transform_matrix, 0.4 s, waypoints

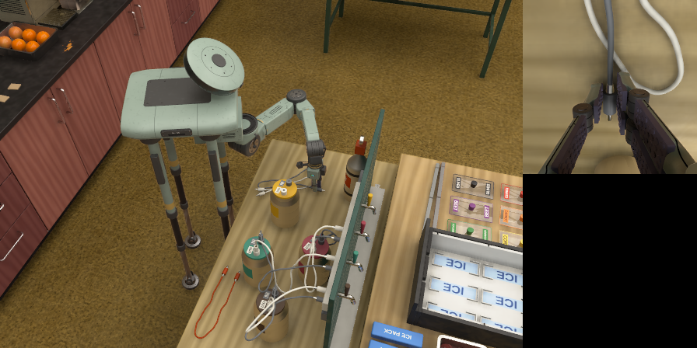R 540 -107 25, 5 -2 -100, 37 93 0, 15. Base. Camera 298 -1617 1822, 0 67 -75, 100 -4 -4
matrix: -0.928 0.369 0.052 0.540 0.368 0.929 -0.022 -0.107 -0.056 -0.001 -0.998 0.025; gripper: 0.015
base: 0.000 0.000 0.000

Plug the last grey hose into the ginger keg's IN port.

matrix: -0.935 0.353 0.041 0.535 0.352 0.936 -0.016 -0.102 -0.044 -0.001 -0.999 0.053; gripper: 0.000
